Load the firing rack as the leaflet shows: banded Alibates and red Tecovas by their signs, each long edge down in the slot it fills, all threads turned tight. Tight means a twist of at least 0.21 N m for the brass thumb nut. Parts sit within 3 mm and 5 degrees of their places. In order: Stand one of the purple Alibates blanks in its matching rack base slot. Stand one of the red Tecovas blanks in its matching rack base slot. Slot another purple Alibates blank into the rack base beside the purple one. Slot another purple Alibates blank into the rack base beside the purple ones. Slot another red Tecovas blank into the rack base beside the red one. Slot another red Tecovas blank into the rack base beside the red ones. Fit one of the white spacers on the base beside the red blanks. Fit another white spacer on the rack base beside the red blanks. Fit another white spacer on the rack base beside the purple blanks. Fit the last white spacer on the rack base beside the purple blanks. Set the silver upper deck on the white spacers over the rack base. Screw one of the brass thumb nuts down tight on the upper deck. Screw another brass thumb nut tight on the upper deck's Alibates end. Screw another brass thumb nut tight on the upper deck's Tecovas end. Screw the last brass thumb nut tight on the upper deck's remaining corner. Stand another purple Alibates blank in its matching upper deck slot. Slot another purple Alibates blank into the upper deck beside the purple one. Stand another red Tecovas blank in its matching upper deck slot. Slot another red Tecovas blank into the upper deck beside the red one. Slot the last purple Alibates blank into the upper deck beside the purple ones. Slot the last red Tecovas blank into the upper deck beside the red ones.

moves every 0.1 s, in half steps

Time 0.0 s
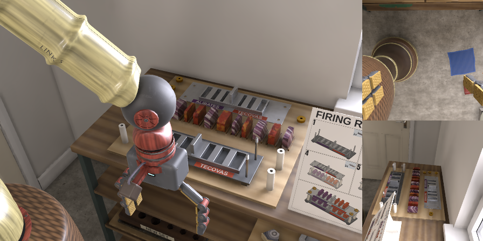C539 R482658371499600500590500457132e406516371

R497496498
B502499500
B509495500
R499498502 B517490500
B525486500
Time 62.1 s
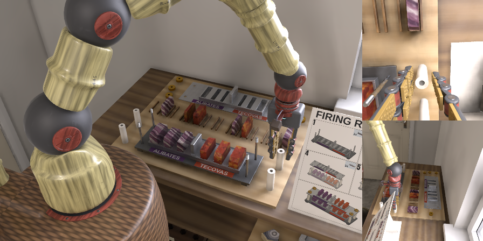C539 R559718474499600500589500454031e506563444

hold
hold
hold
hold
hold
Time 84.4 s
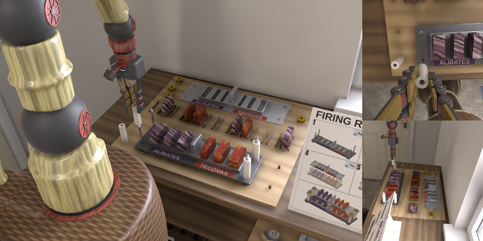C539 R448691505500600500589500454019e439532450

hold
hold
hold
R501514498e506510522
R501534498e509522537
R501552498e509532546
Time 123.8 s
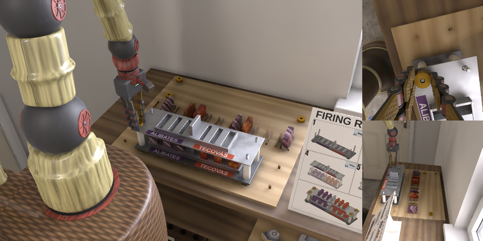C539 R448706506500600500569500573026e441542461

R505496496500608500500
R503496495500608500500
R504496493500608500500
R504496493500608500500
R502496492500608500500
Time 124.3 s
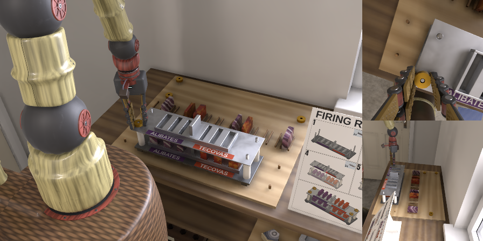C539 R449706506500600500599500483026e441542461

R502496492500608500500
R499496493502608501500
R499496493502606501500
R499496493501606503500
R499496493501608503500
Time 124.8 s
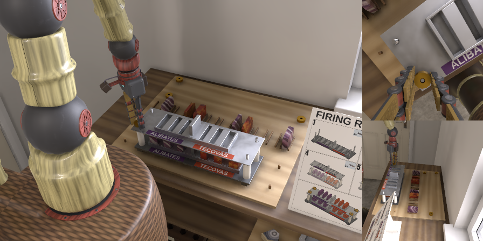C539 R449706506501600500542500409026e441542461

R498496495501608503500
R497496494502608501500
R496496495502608501500
R497496496502608501500
R497496496502606501500
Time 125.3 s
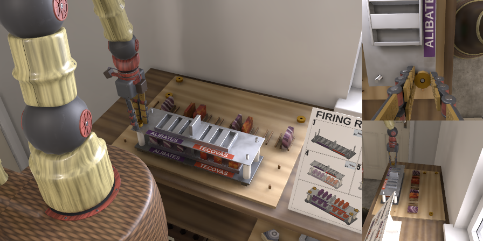C539 R449706505501600499448500415026e441542462

R497496498502606501500
R497496498503608502500
R498496499503608502500
R498496499502600501510
R498496499502564501500
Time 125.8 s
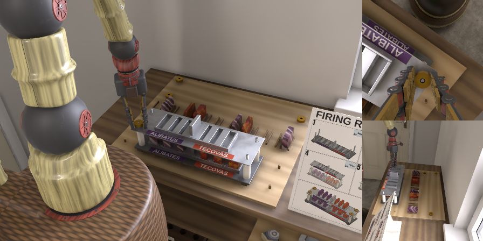C539 R448706505500600500401500490026e441542462

R498496499502526501500
hold
hold
hold
R502498497500492500500
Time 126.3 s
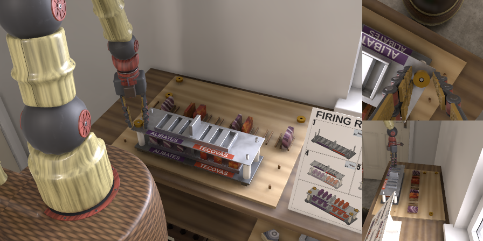C539 R448706505500600500400500494036e441542461

R502498497500454500500
R502496497500412500500
R502496497500392500500
R502496497501388498500
R502498497501386498500
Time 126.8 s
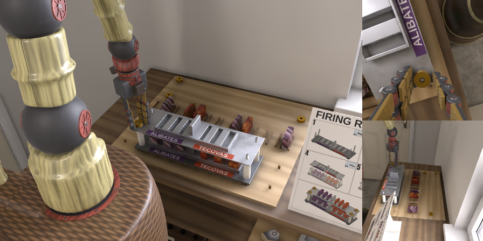C539 R448706505500600500438501422036e441542461

R502498497500386500500
R501496498500386500500
R501496498500388500500
R502496497500388500500
R502498497500388500500
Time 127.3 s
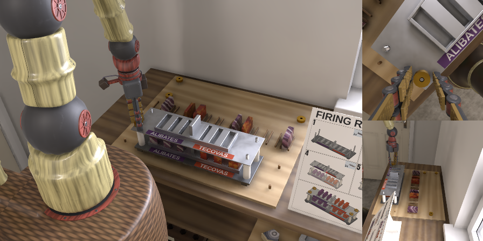C539 R449706505500600500536500407036e441542461

R501496498501386498500
R501496498501386498500
R501496498498386499500
R503498499498388499500
R503498499500388500500
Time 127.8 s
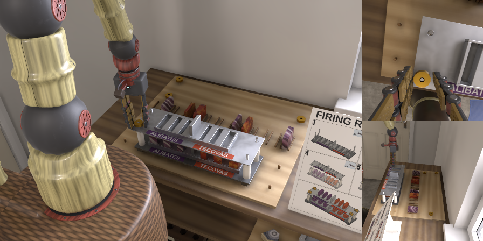C539 R449706505500600500599500485036e441542461

R501498498500388500500
R499496497501386498500
R499496497501386498500
R499496497500388500500
R501498498500388500500
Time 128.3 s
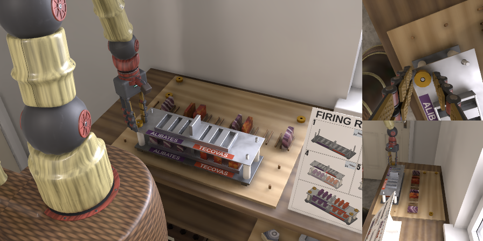C539 R448706505500600500563500578036e441542461

R501498498500388500500
R501498498500386500500
R501496498500386500500
R499496497501388498500
R499496497501388498500
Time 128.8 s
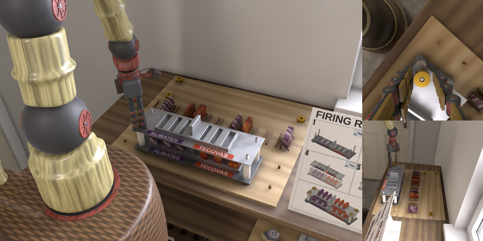C539 R448706506500600500465500594036e441542462

R499498497500386500463
R499498497500386500500
R500496496500396500500
R500496496500434500500
hold
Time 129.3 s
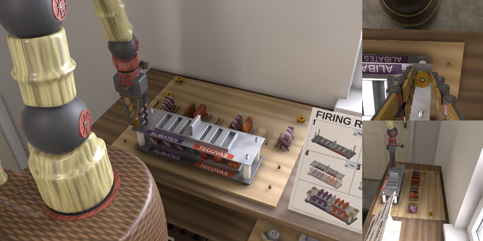C539 R448706505500600500408500538028e441542462

R501498498500496500500
hold
hold
R501498498502546501500
R501498498502594501500
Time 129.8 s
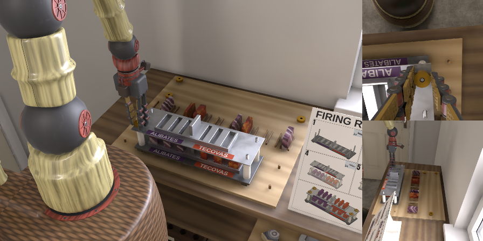C539 R448706505500600500418500558027e441542462

R501498498500612500500
R501498498500612500500
R501498498502612501500
R502498497502614501500
R502498497502614501500
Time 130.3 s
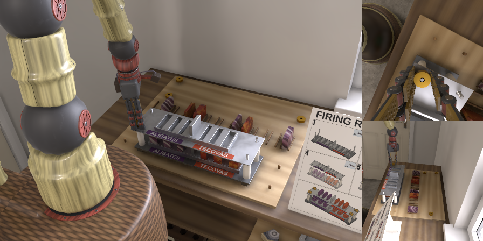C539 R448706506501600500508500600026e441542462

R502498497502614501500
R502498497501612503500
R502498497502612501500
R502498497500614500500
R502498497500614500500
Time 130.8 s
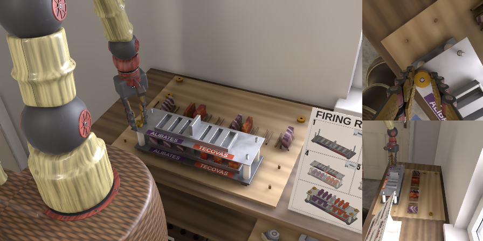C539 R449706506500600500590500543026e441542462

R502498497502612501500
R502498497502612501500
R500498496502614501500
R500498496499614502500
R500498496499612502500
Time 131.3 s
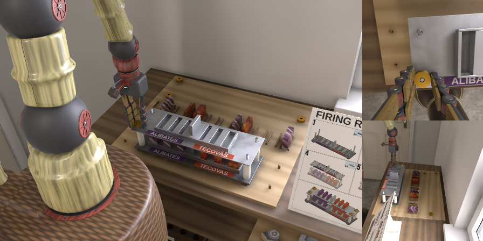C539 R449707505500600500583500444026e441542462

R500498496502612501500
R500498496502614501500
R500498496502614501500
R500498496501614503500
R500498496501612503500
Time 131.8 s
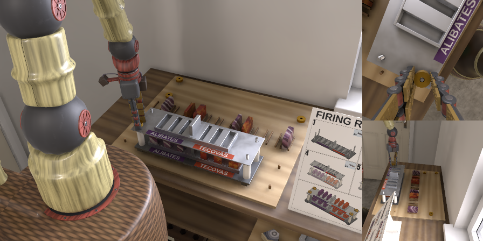C539 R448707505500600500493500400026e441542462

R499496497502612501500
R499496497500614500500
R499496497502614501500
R499496497502612501500
R499496497502612501500
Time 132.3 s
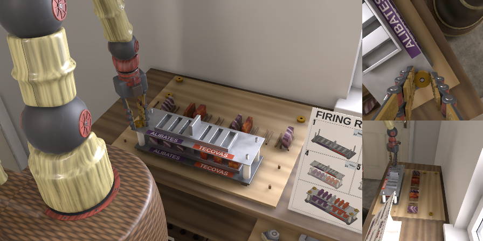C539 R448707505500600500411500455026e441542462

R501496498500606500510
R501496498500568500500
R499496497502526501500
hold
R502496497
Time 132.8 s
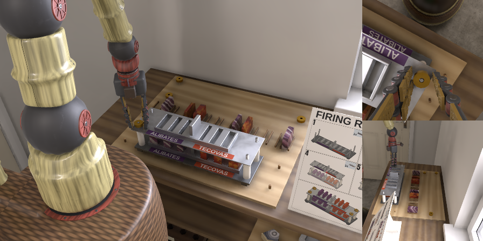C539 R448707505500600500400500495037e441542461

hold
R501498498500492500500
R501498498500454500500
R501496498500412500500
R502496497500390500500
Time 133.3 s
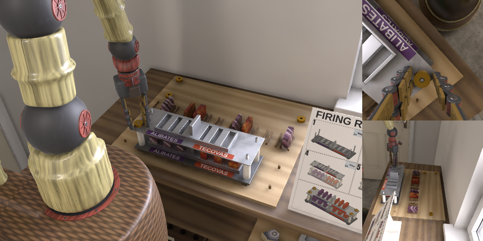C539 R448707505500600500412500453037e441542462

R502496497501386498500
R502498497501388498500
R501498498500388500500
R501496498498386499500
R502496497500386500500
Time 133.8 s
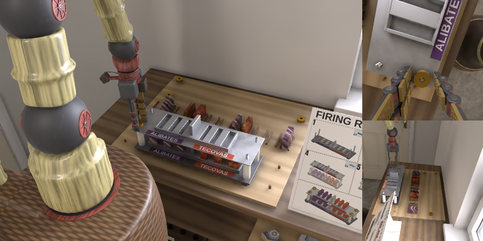C539 R448707505500600500496500400037e441542462

R502496497500388500500
R502498497500388500500
R501496498501386498500
R501498498501386498500
R501496498500388500500
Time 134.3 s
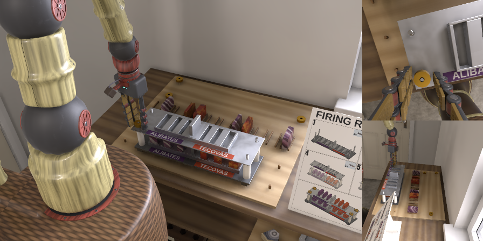C539 R448707505500600500585500447037e441542461

R503496499500388500500
R503496499500388500500
R501498498501388498500
R501498498501386498500
R499498497500386500500
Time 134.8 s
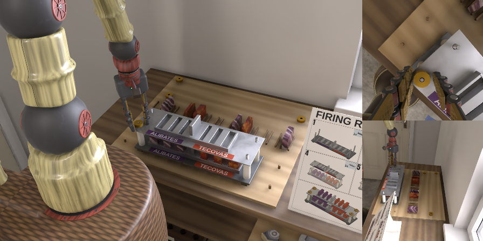C539 R449707505500600500589500546037e441542461

R499496497498388499500
R501496498501388498500
R501496498501386498500
R499498497500386500500
R499498497500388500500
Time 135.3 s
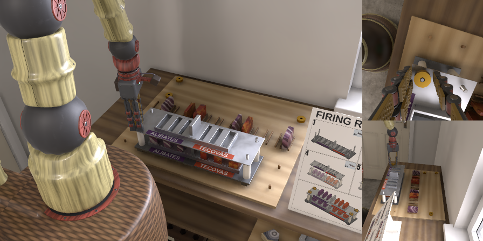C539 R448707506500600500505500600037e441542462

R501498498500388500500
R499496497501386498500
R499496497501386498463
R500496496500388500500
R500496496500396500500
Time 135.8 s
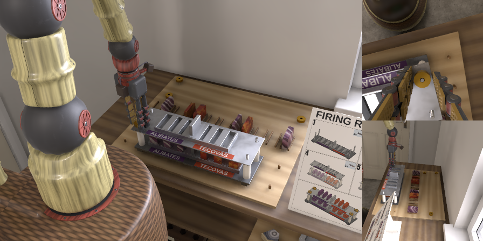C539 R448707505500600500417500555036e441542462

R501498498500434500500
R501498498500474500500
hold
hold
R501496498500548500500
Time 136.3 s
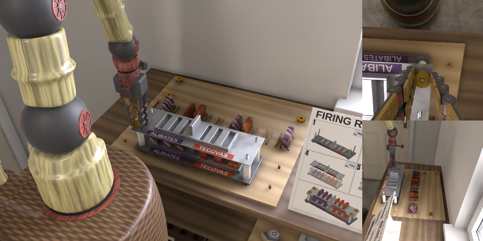C539 R448707505500600500409500540027e441542462

R501496498500594500500
R501496498500612500500
R501496498502612501500
R501496498502614501500
R501496498502614501500
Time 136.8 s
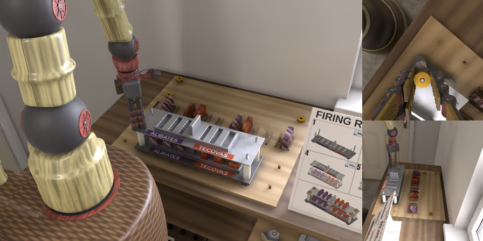C539 R448707506500600500488500599026e441542462

R504496497502614501500
R502496497502614501500
R502496497502614501500
R502496497502612501500
R502496497502612501500
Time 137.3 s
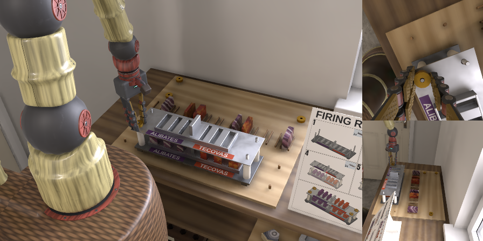C539 R448707506500600500579500561026e441542462

R503496495500614500500
R503496495500614500500
R501496494502614501500
R501498494502614501500
R501498494501612503500
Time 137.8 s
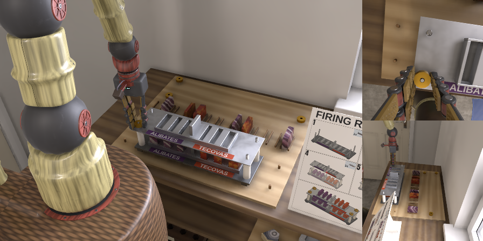C539 R449707505501600500592500461026e441542462

R501498494501612503500
R500498496499614502500
R500496496499614502500
R498496495502614501500
R498496495502612501500
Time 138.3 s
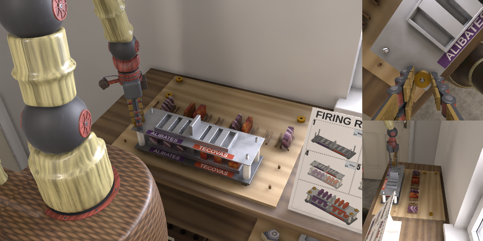C539 R449707505500600500513500401026e441542462

R498496495502612501500
R497496496502614501500
R497498496502614501500
R499498497502612501500
R499498497502612501500
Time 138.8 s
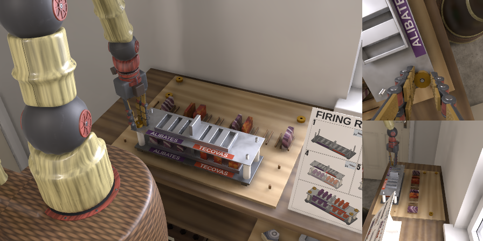C539 R448707505500600500421500439026e441542462

R499498497502614501500
R499498497502606501510
R499496497500566500500
R499496497500524500500
hold
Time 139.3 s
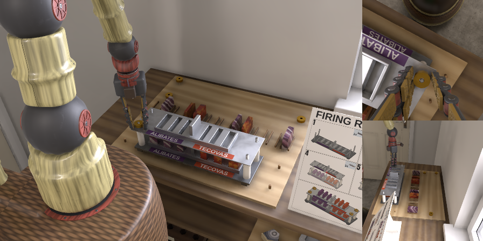C539 R448707505501600500400501495035e441542462

hold
hold
R503498499500492500500
R501498498500454500500
R501498498500412500500
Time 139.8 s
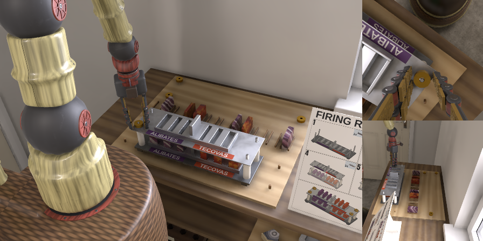C539 R448707505500600500404500473036e441542462

R500498496500392500500
R502498497500388500500
R502498497500386500500
R502496497500386500500
R502496497501388498500
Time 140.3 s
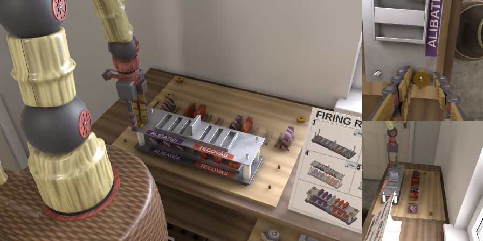C539 R448707505500600500475500403036e441542462

R502498497501388498500
R502498497500386500500
R503498499498386499500
R503498499500388500500
R501496498500388500500
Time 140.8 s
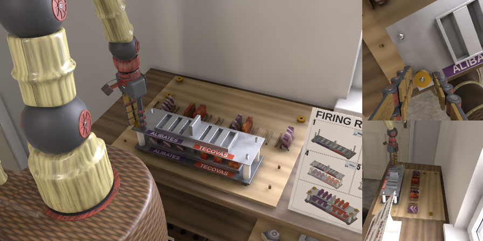C539 R448707505500600500570500429036e441542462

R502496497501386498500
R501498498501386498500
R501498498500388500500
R501496498500388500500
R501496498500388500500
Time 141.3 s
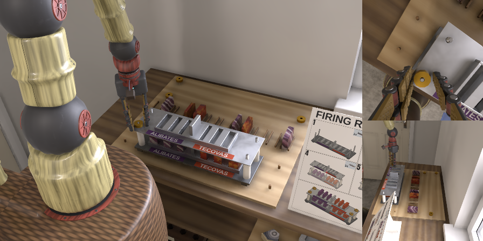C539 R449707505500600500597500525036e441542462

R501498498501386498500
R501498498501386498500
R499496497500388500500
R499498497500388500500
R501498498501386498500
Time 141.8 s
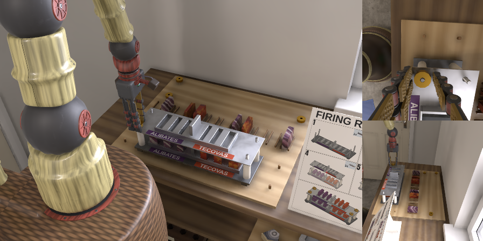C539 R448707505500600500527500596037e441542462

R501498498501386498500
R499498497500388500500
R499498497500388500500
R501498498501386498463
R501496498501386498500
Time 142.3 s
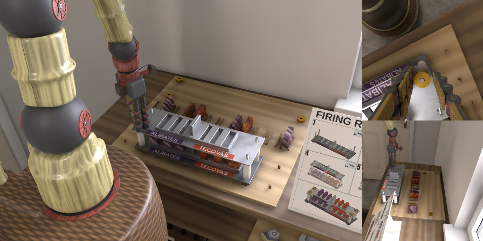C539 R448707506500600500430500572036e441542462

R499496497500394500500
R500498496500434500500
R500498496500476500500
hold
hold
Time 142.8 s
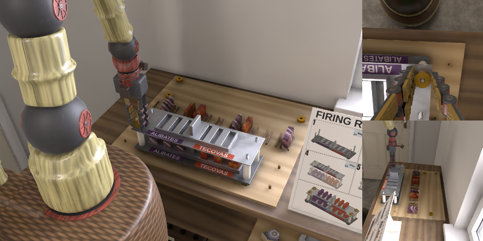C539 R448707505500600500408500539028e441542462

hold
hold
hold
R500496500502542501500
R500496500502582501500
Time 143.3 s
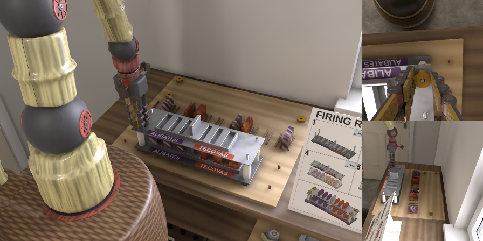C539 R448707505500600500417500556027e441542462

R500496500502598501500
R501496498502600501500
R501496498502602501500
R503496499502600501500
R503496499502600501500
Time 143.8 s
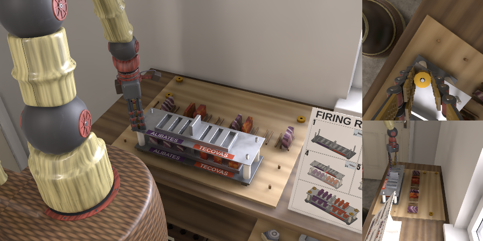C539 R448707505500600500494500600027e441542462

R501496498502600501500
R501498498502600501500
R501498498500598500500
R501498498502590501500
R501498498502582501500
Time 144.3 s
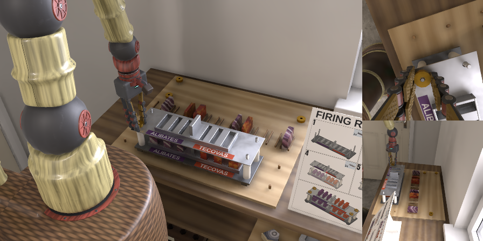C539 R449707505500600500572500569026e441542462

R501498498502578501500
R501498498500578500500
R501496498500578500500
R501496498502578501500
R503496499502580501500
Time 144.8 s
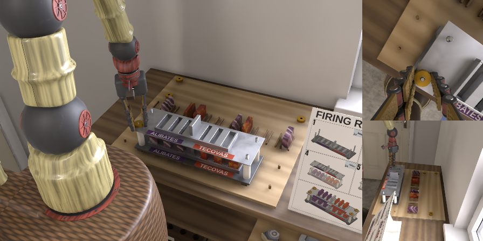C539 R448707505500600500600500507027e441542462

R503498499500582500500
R503496499500580500500
R503496499502580501500
R503496499502580501500
R504496497502578501500
